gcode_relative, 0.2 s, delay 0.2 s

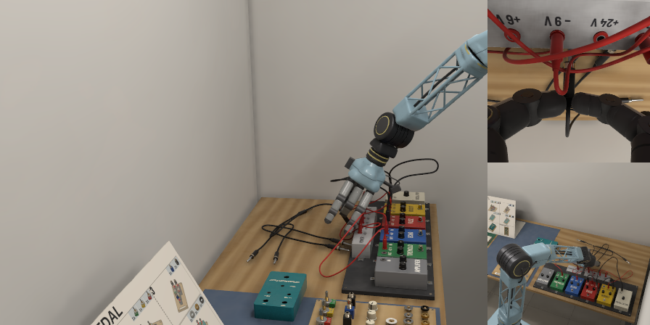R 695 -129 90, 48 12 -87, -16 99 5, 5, tips 0 -15 158, 30 95 177, 0 13 161, -30 95 176. Base. Camera 241 1500 722, 41 -87 -27, -91 -41 -5

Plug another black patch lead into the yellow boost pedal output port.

G91 G1 X-1.5 Y-0.2 Z0.6 A-1.4 B10.2 C0.4 S0.0
